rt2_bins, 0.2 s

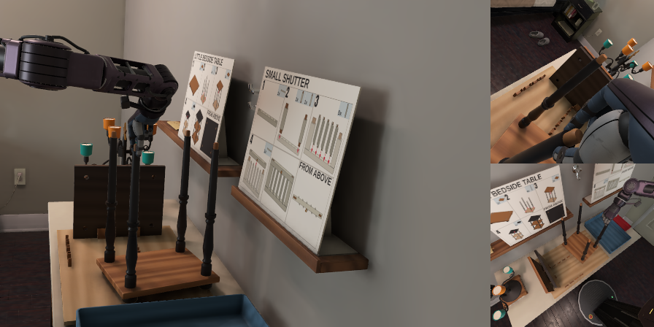R 493 -188 414, 0 0 -100, -18 98 0, 6, tips 12 26 104, 13 52 105, 5 36 60, -8 34 53, -17 33 48. Base. Camera 271 -1473 707, 36 91 -23, 93 -35 9

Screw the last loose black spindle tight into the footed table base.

0 128 128 128 127 128 55 255 128 128 128 128 128 128 128 128 127 128 128 127 128 128 127 128 128 128
